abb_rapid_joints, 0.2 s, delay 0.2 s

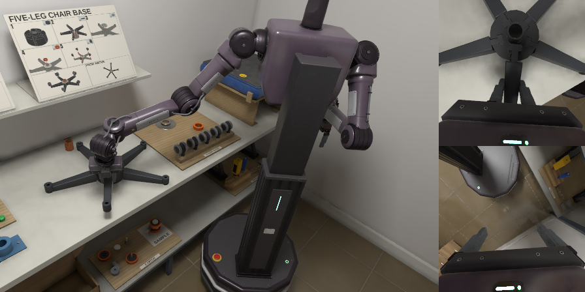R joints -41 2 -5 128 35 -87 45, 238 -244 109, 0 0 -100, 96 26 0, 110. L joints -10 35 134 48 37 -87 29, -153 680 80, 26 5 -97, 19 -98 1, 31. Torso joints 833. Base. Camera -1095 384 961, 81 -9 -58, -2 -99 13
T_ROB_R: MoveAbsJ [-40.5,2.0,-4.8,128.3,34.8,-87.3,44.9], vmax, fine, tool0;
T_ROB_R: g_MoveTo 110.0;
T_ROB_L: MoveAbsJ [-10.5,35.3,134.1,47.8,37.3,-87.5,28.8], vmax, fine, tool0;
T_ROB_L: g_MoveTo 30.5;
Set_torso [832.5];
Set_base [0.0,0.0,0.0];

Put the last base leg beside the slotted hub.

T_ROB_R: MoveAbsJ [-40.5,1.9,-4.7,128.3,34.8,-87.2,44.8], vmax, fine, tool0;
T_ROB_L: MoveAbsJ [-10.2,35.8,135.5,45.7,36.1,-85.0,29.2], vmax, fine, tool0;
T_ROB_L: g_MoveTo 0.3;
Set_base [-0.1,0.0,0.0];
